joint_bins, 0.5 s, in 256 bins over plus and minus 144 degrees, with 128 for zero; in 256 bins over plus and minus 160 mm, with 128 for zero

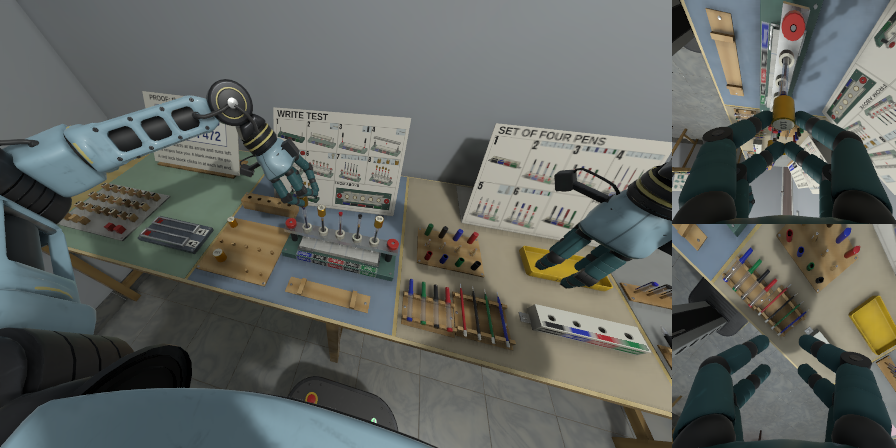R joints 141 68 -124 119 112 -94 87, 391 -278 258, 0 0 -100, 76 -65 0, 30, tips 19 -23 131, 19 23 131, -19 24 131, -19 -23 131. L joints 99 65 -92 105 -64 71 48, 479 181 220, 8 -52 -85, 98 17 -1, 19, tips 19 17 131, 19 -18 131, -19 -6 128, -19 8 128. Torso joints 653. Base. Head 15 50. Camera 128 20 566, 62 17 -77, 26 -97 0

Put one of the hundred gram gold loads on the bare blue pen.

128 128 128 128 128 128 128 69 128 128 128 128 128 128 128 128 128 128 128 128 126 127 127 128 127 126 127 8 128 130 129 128 125 129 128 126 129 128 130 129 128 128 128 128 128 128
